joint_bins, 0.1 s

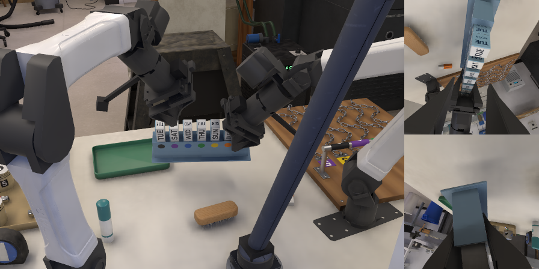R joints 47 -27 135 29 93 -30, 283 -110 119, 51 46 -73, -86 35 -38, 31. L joints 44 -8 96 58 69 -69, 295 40 220, 12 -62 -78, 84 -36 41, 49. Camera -449 303 619, 79 -35 -50, -41 -91 0

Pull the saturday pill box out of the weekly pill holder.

128 128 128 128 128 128 73 128 128 128 128 128 128 167
